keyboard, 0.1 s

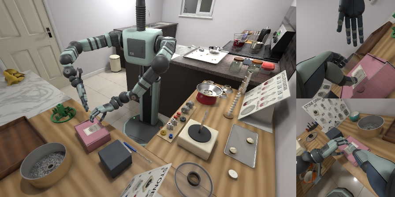R -311 472 662, 86 50 12, -17 50 -85, 24, tips 47 87 62, 22 118 84, 4 129 86, -16 121 82. L -284 546 552, -49 79 -37, 60 61 52, 49, tips 12 -9 105, 18 -70 105, 3 -70 105, -10 -71 102. Base. Camera 651, 1 58 81, 100 -2 0

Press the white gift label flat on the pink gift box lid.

R> a4 r8 w15 x1 L> a3 f1 s2 i3 l3
